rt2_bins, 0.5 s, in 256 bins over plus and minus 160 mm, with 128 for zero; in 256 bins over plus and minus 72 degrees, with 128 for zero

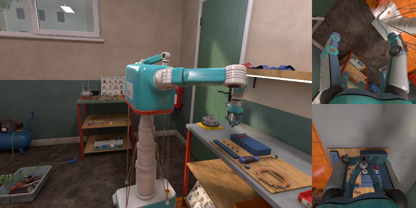R 469 -346 114, 0 0 -100, 60 -80 0, 12, tips 0 -14 122, 13 0 122, 0 12 122, -13 0 122. L 299 363 330, 0 0 -100, 0 -100 0, 126, tips 0 73 123, 73 0 123, 0 -73 123, -73 0 123. Base. Camera -366 -1096 482, 36 90 -24, 93 -36 3

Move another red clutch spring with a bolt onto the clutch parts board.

0 126 106 99 128 128 128 255 128 128 128 128 128 128 128 128 128 128 128 128 128 128 128 128 128 128 0 128 128 128 128 128 128 128 128 128 128 128 128 128 128 128
